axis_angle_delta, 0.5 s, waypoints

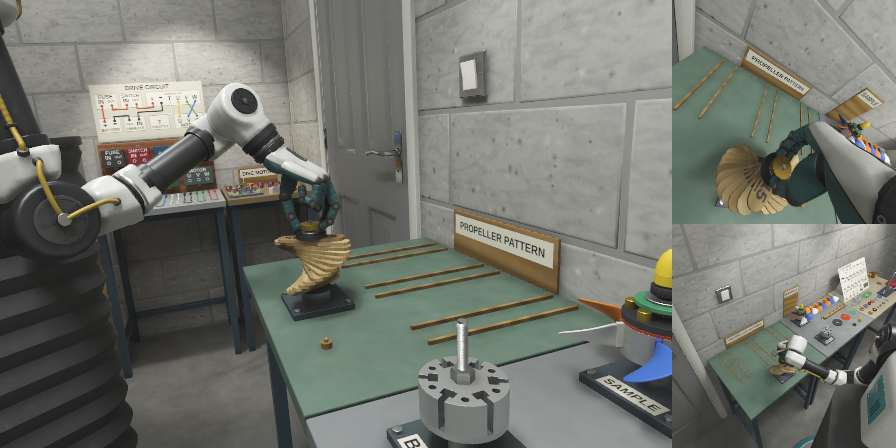R 400 -337 152, 0 1 -100, 67 -74 -1, 27, tips 15 25 124, 24 67 125, 6 68 126, -9 40 58, -21 41 53. Base. Camera -148 -867 322, 74 63 -22, 64 -77 -7

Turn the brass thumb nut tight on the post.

position: -0.1 -0.1 0.0; rotation: -0.02 0.02 -1.00 41.2; gripper: 1.2; thumb: 0.1 1.2 -0.3; index: -0.1 -0.6 -0.2; middle: 0.0 -0.8 -0.3; ring: -0.1 0.2 -0.2; little: 0.0 0.1 -0.1
base: 0.1 0.0 0.0
